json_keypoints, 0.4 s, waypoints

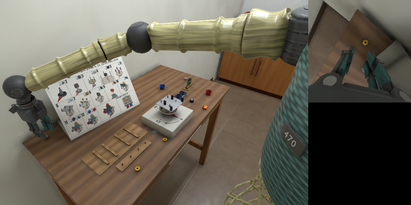R 940 -321 82, -1 -6 -100, -27 -96 6, 36. Base. Camera 435 223 648, 3 -80 -59, -100 -4 0
{"arm": {"points": [941.0, -313.9, 202.0, 947.6, -294.3, 80.5, 932.4, -348.2, 83.9]}, "base": [0.0, 0.0, 0.000]}

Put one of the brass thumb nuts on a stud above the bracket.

{"arm": {"points": [950.3, -331.9, 189.8, 957.9, -313.0, 68.2, 942.5, -366.9, 71.9]}, "base": [0.1, 0.0, 0.000]}
